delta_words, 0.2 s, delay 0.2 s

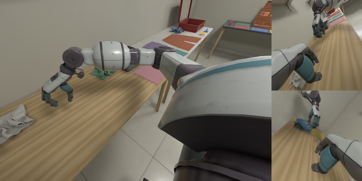R -393 431 343, -13 99 -7, -84 -14 -53, 44, tips 21 26 154, 30 91 155, 6 90 154. L -554 434 83, 1 99 13, -12 13 -98, 40, tips 22 -28 153, 30 -89 155, 6 -88 154. Base. Head -57 46. Camera 1399, 0 72 70, 100 0 0

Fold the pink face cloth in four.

R right 0t500500499m500501500 L right 0t500500500i500500500m500500501 B497478499 E501500
